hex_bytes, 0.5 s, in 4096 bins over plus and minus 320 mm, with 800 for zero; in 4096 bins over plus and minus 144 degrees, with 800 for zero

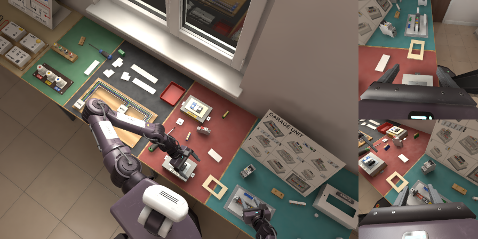R 334 1343 142, -9 71 70, 99 0 12, 50. L 70 1389 306, 58 70 -41, -57 0 -82, 100. Base. Camera 1508, 0 92 38, 100 -1 0

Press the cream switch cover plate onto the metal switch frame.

7FE8058018008008008B49437C5A017E17E38180ED800800800
